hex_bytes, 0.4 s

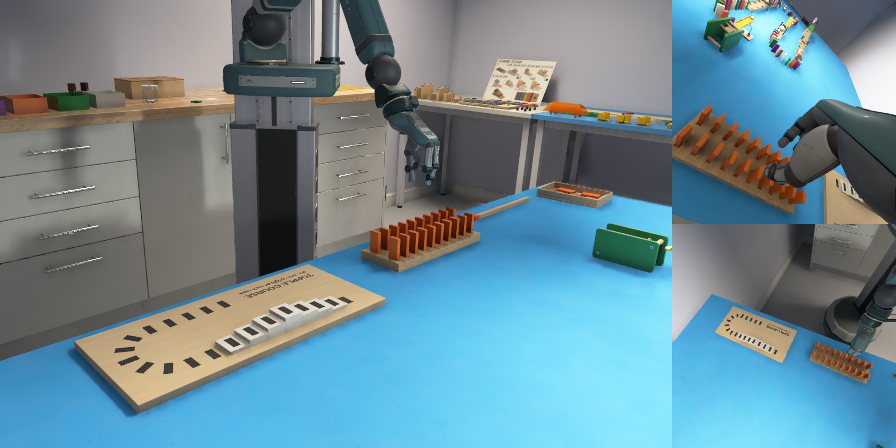R 182 283 1176, 1 100 0, 59 -1 -81, 17, tips 15 24 125, 15 69 126, 6 43 74. Base. Camera 433, 1 31 95, 100 -2 0

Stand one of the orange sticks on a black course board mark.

B959648F97F180369CD38800800800800800800800800800800800800
